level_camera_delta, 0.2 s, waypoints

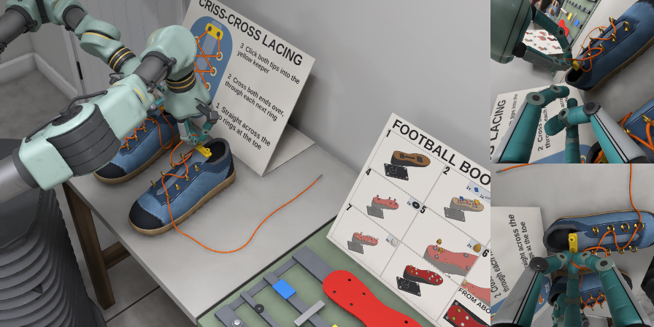R -102 855 965, 15 99 7, -97 16 -17, 0, tips 0 -9 148, 5 4 145, -4 4 146. L -157 846 1040, 72 44 -53, -70 48 -54, 22, tips 0 -29 102, 12 -7 147, -12 -7 147. Base. Camera 1000, 0 70 72, 100 0 0

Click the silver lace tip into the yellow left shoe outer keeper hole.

R500505500500500500501t500502498i498497498m500497497 L500500500499500501501t500500500i500500500m500501499 B500500500
